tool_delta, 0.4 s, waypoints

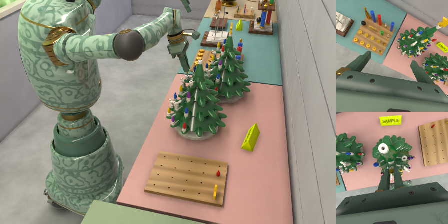R 73 605 1137, 31 95 -7, -24 0 -97, 12. L 100 497 1592, 50 87 -1, 0 -1 -100, 110. Base. Camera 901, 0 59 81, 100 1 0

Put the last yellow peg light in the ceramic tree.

R498499502500500500494 L500500500
